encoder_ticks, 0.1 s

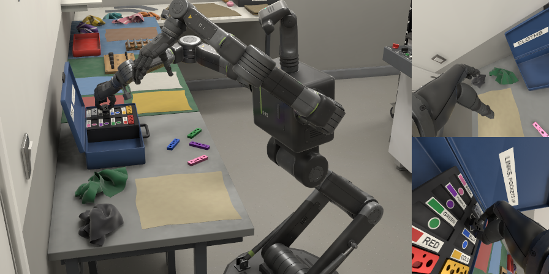R joints 116 71 -114 90 51 -70 33, 529 -567 939, -14 -48 -87, 96 -27 0, 8, tips 15 30 124, 16 63 125, 6 45 63, -10 43 56, -22 42 50. L joints 133 1 -83 66 87 -96 65, 500 -74 1227, 0 0 -100, -100 0 0, 96, tips 15 12 123, 21 -106 124, 4 -106 125, -13 -107 122, -28 -104 102. Torso joints 233. Base. Camera 1084 1467 1808, -40 -80 -44, -89 45 -1
3363,2858,748,3076,2633,1256,2425,8,15,30,124,16,63,125,6,45,63,-10,43,56,-22,42,50,3557,2058,1104,2800,3042,950,2789,96,15,12,123,21,-106,124,4,-106,125,-13,-107,122,-28,-104,102,233,0,0,2048

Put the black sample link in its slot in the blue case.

3361,2856,748,3074,2630,1253,2429,0,16,40,122,17,53,122,6,45,63,-11,43,56,-21,42,50,3557,2058,1104,2800,3042,950,2789,96,15,12,123,21,-106,124,4,-106,125,-13,-107,122,-28,-104,102,233,0,0,2048
